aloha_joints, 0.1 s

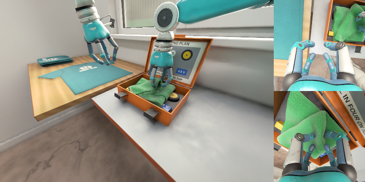R joints 85 31 -85 77 90 -76 -165, 515 -90 79, 0 0 -100, -67 -74 -1, 36, tips 0 -23 123, 27 0 123, 0 27 123, -27 0 123. L joints 93 46 -87 88 -83 64 -20, 545 119 166, 16 -20 -97, 16 -96 23, 36, tips 0 25 123, 25 0 123, 0 -25 123, -25 0 123. Torso joints 390. Base. Head 0 33. Camera 167 0 261, 84 0 -55, 0 -100 0
[1.621, 0.800, -1.515, 1.531, -1.455, 1.112, -0.345, 0.29, 0.000, 0.025, 0.123, 0.025, 0.000, 0.123, 0.000, -0.025, 0.123, -0.025, 0.000, 0.123, 1.490, 0.535, -1.483, 1.339, 1.573, -1.327, -2.876, 0.28, 0.000, -0.023, 0.123, 0.027, 0.000, 0.123, 0.000, 0.027, 0.123, -0.027, 0.000, 0.123, 0.390, 0.000, 0.000, 0.000, 0.001, 0.576]

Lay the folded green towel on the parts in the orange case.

[1.621, 0.801, -1.515, 1.531, -1.455, 1.112, -0.345, 0.29, 0.000, 0.025, 0.123, 0.025, 0.000, 0.123, 0.000, -0.026, 0.123, -0.025, 0.000, 0.123, 1.489, 0.535, -1.482, 1.338, 1.573, -1.327, -2.877, 0.21, 0.000, -0.017, 0.123, 0.022, 0.000, 0.123, 0.000, 0.022, 0.123, -0.022, 0.000, 0.123, 0.390, 0.000, 0.000, -0.001, 0.003, 0.576]
